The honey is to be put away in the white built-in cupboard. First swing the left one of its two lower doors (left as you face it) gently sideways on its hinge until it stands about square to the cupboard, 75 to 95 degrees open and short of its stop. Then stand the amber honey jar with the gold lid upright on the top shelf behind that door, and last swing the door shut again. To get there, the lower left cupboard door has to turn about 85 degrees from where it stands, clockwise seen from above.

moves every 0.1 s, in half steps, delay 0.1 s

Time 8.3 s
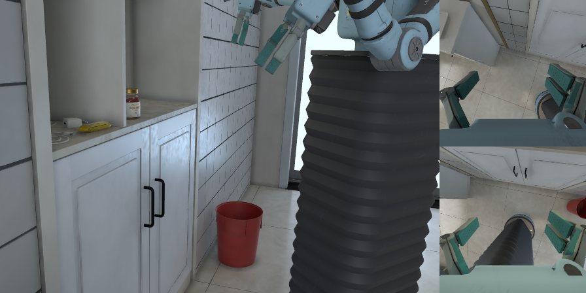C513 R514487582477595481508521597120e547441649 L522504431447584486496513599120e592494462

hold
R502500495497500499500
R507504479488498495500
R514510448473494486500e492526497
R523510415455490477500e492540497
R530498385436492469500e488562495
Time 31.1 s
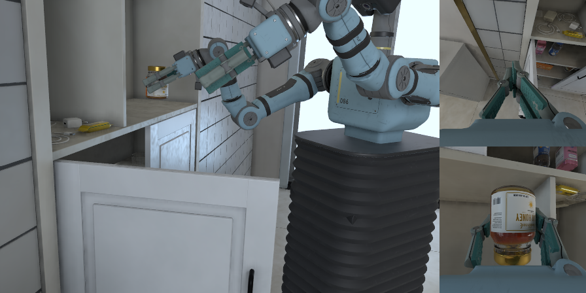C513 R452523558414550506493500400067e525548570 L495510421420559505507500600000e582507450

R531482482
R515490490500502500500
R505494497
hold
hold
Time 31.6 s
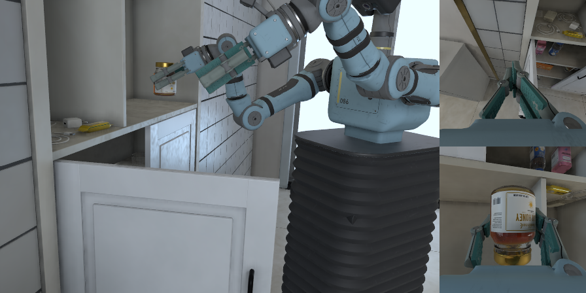C513 R456521556414550507491500400067e527547565 L495510421420559505507500600000e582508450

hold
hold
R504496500
hold
R504496500
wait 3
R502498499 L503500501
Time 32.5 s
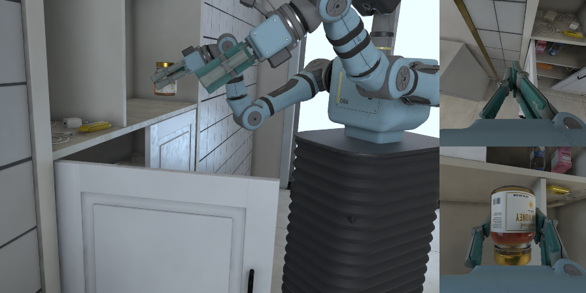C513 R456521556414550507491500400067e527547565 L495510421420559505507500600000e582508450

R502506499e499508498 L503508501e500512500
R503516501e497520499 L502520499e500522500
R503528501e497530499 L502530499e500532500
R502536499e500538500 L502538499e500540500
R502546499e503546501 L502548499e500552500
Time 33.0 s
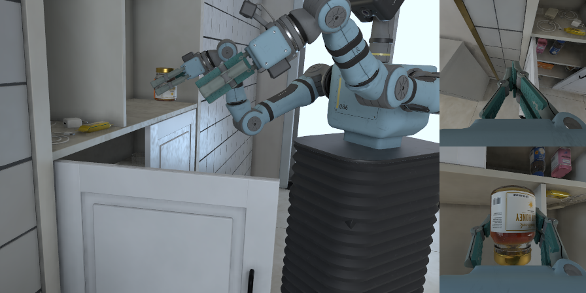C513 R456527556414550507491500400067e527551565 L496516421420559505507500600000e582512450

R503546501e504548503 L503550501e500554500
R503542501e501542502 L503542501e500546500
R503532501e497534499 L502534499e500536500
R504532500e499536498 L503536501e500536500
R504534500e499536498 L503536501e500538500
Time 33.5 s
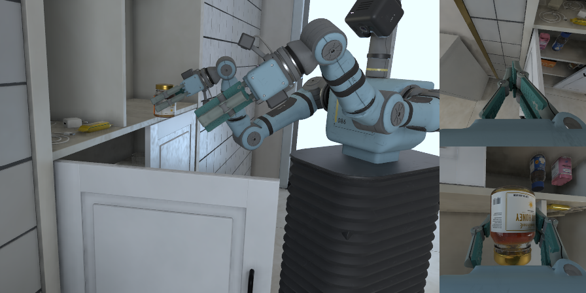C513 R456540556414550507491500400067e527566565 L496529421420559505507500600000e582527450

R502538499e500540500 L500538500e500540500
R502536499e499538498 L500538500e500540500
R503532501e497536499 L503536501e500538500
R503534501e497536499 L503538501e500540500
R503538501e500540500 L503540501e500542500
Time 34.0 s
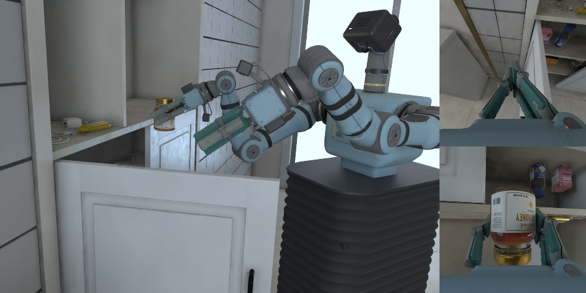C513 R456551556414550507491500400067e527577565 L496540422420559505507500600000e582538450

R502536499e499538498 L502538499e500540500
R502534499e499536498 L502536499e500538500
R503534501e500536500 L502536499e500538500
R503534501e500536500 L503536501e500538500
R503530501e497534499 L503534501e500536500
